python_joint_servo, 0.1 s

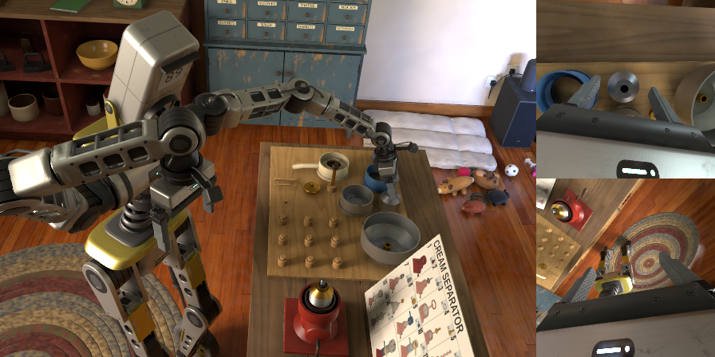R joints 158 35 -122 90 -39 105 -134, 354 -192 1330, 0 0 -100, 0 -100 0, 110. L joints 73 71 -100 50 -75 45 -4, 468 651 882, 35 13 -93, 35 -94 0, 84. Torso joints 465. Base. Camera 840 -676 2036, -41 63 -66, 82 57 4
right.servo_j([2.755, 0.619, -2.121, 1.570, -0.673, 1.834, -2.339])
right.gripper.move(0.110)
left.servo_j([1.282, 1.246, -1.743, 0.869, -1.312, 0.790, -0.074])
left.gripper.move(0.084)
torso.move(0.465)
base.move(0.000, 0.000, 0.000)

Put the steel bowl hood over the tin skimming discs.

left.servo_j([1.258, 1.232, -1.740, 0.850, -1.294, 0.774, -0.086])
